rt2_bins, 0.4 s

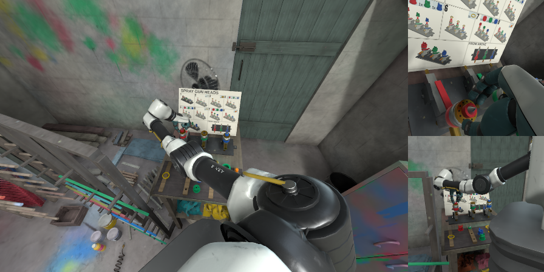R 610 -347 974, 0 0 -100, -6 -100 0, 31, tips 15 24 125, 24 69 126, 6 69 125, -10 40 66, -22 39 60. Base. Head -40 45. Camera 57 -55 1538, 54 -45 -71, -64 -77 0

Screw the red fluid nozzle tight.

0 128 128 128 129 129 212 174 128 128 128 128 128 128 128 128 128 128 128 128 128 128 128 128 128 128 128 128
